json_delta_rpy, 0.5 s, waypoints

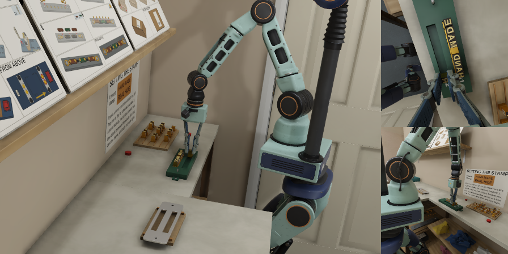R 393 99 878, -1 0 -100, 98 22 -1, 15. Base. Camera -293 1864 1665, 34 -87 -35, -91 -40 10

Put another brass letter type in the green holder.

{"arm": {"position": {"x": 0.5, "y": -1.6, "z": -8.3}, "grip": 0.08}, "base": {"forward": -0.1, "left": -0.1, "turn_left": 0.0}}
